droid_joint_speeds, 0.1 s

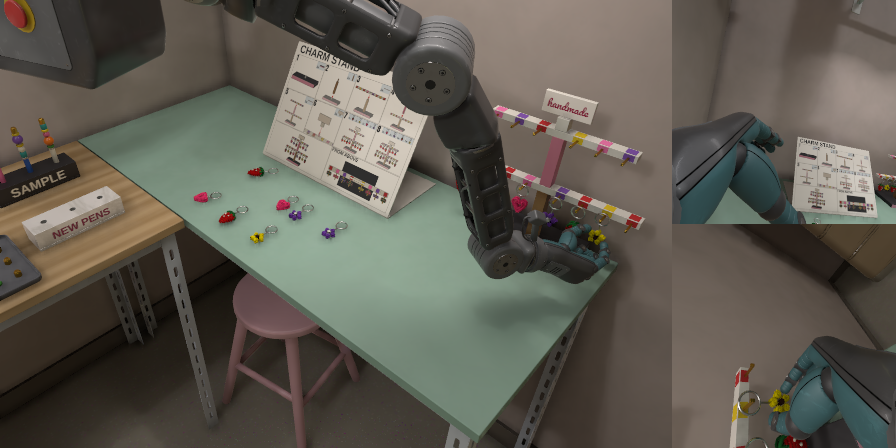R joints 37 68 -121 55 -29 -55 -65, 336 -819 106, 95 -32 1, -28 -84 -47, 15, tips 15 27 124, 15 68 125, 7 45 63, -11 43 56. L joints -52 4 40 140 109 -69 -29, 242 254 328, 15 -84 -52, -92 7 -38, 96, tips 15 12 123, 21 -106 124, 4 -106 125, -13 -107 122. Torso joints 515. Base. Camera -551 -703 724, 72 33 -61, 41 -91 0

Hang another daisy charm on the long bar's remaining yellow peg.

[-0.08, -0.15, 0.02, -0.20, 0.05, 0.04, 0.05, 1.00, 0.000, 0.000, 0.000, 0.000, 0.000, 0.000, 0.000, 0.000, 0.000, 0.000, 0.000, 0.000, 0.00, 0.00, 0.00, 0.00, 0.00, 0.00, 0.00, 0.00, 0.000, 0.000, 0.000, 0.000, 0.000, 0.000, 0.000, 0.000, 0.000, 0.000, 0.000, 0.000, 0.000, 0.000, 0.000, 0.00]
